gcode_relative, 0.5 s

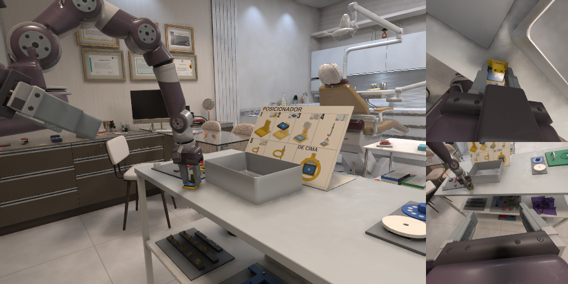R 337 -64 291, 40 77 -50, 87 -48 -4, 94. L 346 481 27, 5 19 -98, 97 -26 0, 40. Base. Camera 597 -380 320, -19 97 -17, 98 18 -4

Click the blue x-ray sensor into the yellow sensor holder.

T1 G91 G1 X-0.4 Y-0.3 Z0.1
T2 G91 G1 X-0.5 Y0.0 Z-3.3 A0.0 B0.0 C0.0 S29.8
